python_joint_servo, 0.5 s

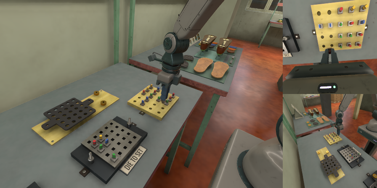R joints 23 27 2 124 -2 29 -25, 443 -148 85, 0 0 -100, 9 -100 0, 8. Torso joints 545. Base. Camera 208 360 448, 48 -69 -55, -78 -62 9
arm.servo_j([0.402, 0.475, 0.039, 2.161, -0.027, 0.504, -0.438])
arm.gripper.move(0.008)
torso.move(0.545)
base.move(0.000, 0.000, 0.000)

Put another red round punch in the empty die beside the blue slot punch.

arm.servo_j([0.146, 0.381, 0.053, 2.236, -0.030, 0.525, -0.166])
arm.gripper.move(0.000)
